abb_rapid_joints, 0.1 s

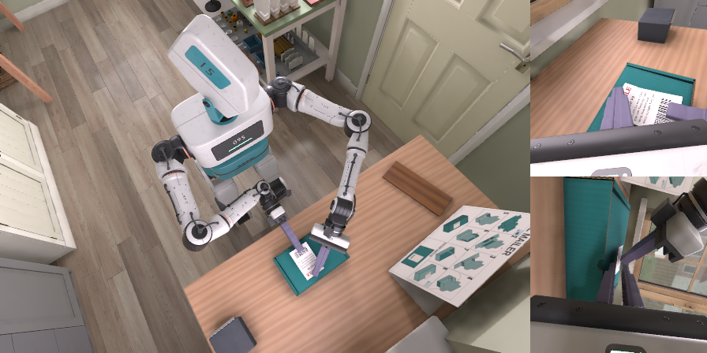R joints 87 11 -116 115 5 -99 26, 541 -11 875, 97 2 -25, 25 1 97, 13. L joints 90 30 -100 81 103 -27 -14, 641 -9 872, 43 -67 -60, -84 -54 0, 0. Torso joints 261. Base. Camera 682 -133 1954, -39 14 -91, 53 84 -9
T_ROB_R: MoveAbsJ [86.8,11.3,-116.2,115.1,4.7,-99.1,26.2], vmax, fine, tool0;
T_ROB_R: g_MoveTo 13.1;
T_ROB_L: MoveAbsJ [89.9,30.2,-100.4,81.1,102.7,-27.4,-13.9], vmax, fine, tool0;
T_ROB_L: g_MoveTo 0.0;
Set_torso [260.9];
Set_base [0.0,0.0,0.0];

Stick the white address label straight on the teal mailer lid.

T_ROB_R: MoveAbsJ [87.1,11.2,-116.1,119.7,5.3,-103.4,27.0], vmax, fine, tool0;
T_ROB_R: g_MoveTo 50.1;
T_ROB_L: MoveAbsJ [89.8,30.0,-100.7,80.9,102.7,-28.0,-13.8], vmax, fine, tool0;
T_ROB_L: g_MoveTo 0.4;
Set_torso [259.6];
